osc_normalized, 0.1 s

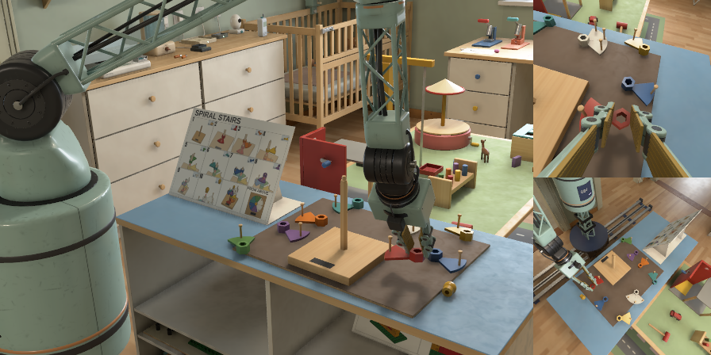R 697 -452 100, 57 7 -82, 14 -99 2, 31. Camera -590 -1068 839, 71 60 -37, 63 -78 -4

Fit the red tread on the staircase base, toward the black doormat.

[-0.016, 0.059, 0.079, -0.004, -0.008, 0.109, 1.00]
